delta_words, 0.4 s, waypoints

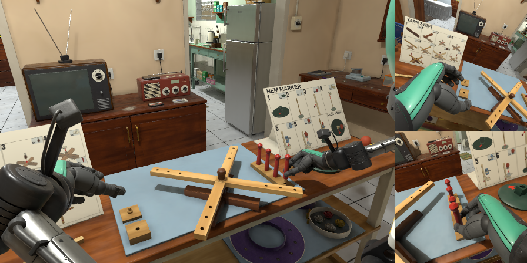R 288 480 754, -71 70 10, 13 0 99, 2, tips 15 34 124, 16 59 125, 6 44 65, -10 41 58, -21 41 52. L -165 267 388, 47 62 63, 80 0 -60, 48, tips 15 -15 124, 21 -78 125, 4 -78 125, -12 -79 122, -27 -81 109. Base. Camera 552, -1 40 92, 100 2 0

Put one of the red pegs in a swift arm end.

R left 46 up 55 near 40 tipaway 0 close 2t501512497i502489496m500501497r499503498l500501498 L right 0 close 1t500500500i500500500m500500500r500500500 B500500500
